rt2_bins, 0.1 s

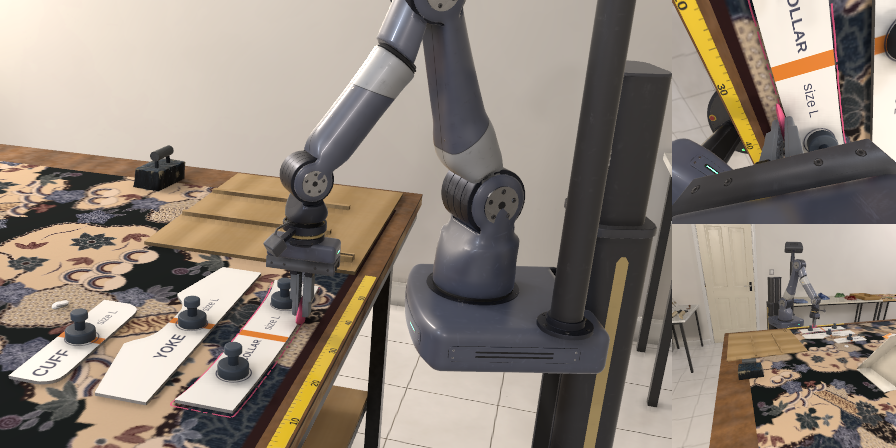R 366 113 33, 1 1 -100, 96 -27 0, 6. Base. Camera 381 1291 614, -5 -94 -35, -100 4 4

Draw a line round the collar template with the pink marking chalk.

0 127 124 128 128 128 129 243 128 128 128
